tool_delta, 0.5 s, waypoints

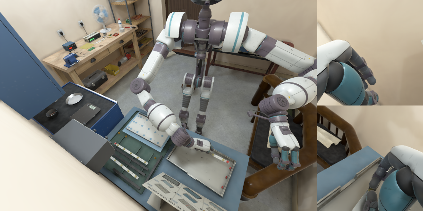R 200 927 405, 16 98 6, 95 -14 -26, 0, tips 24 46 133, 27 74 136, 9 55 81. L 447 661 219, -1 84 -54, 3 54 84, 14, tips 22 -41 153, 30 -75 155, 6 -76 155. Base. Camera 992, -8 74 67, 99 10 0

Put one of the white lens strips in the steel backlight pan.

R502510527504500510500t500503499i501496498m500500500 L500500500500500500501t500500500i500500500m500500500 B500500500
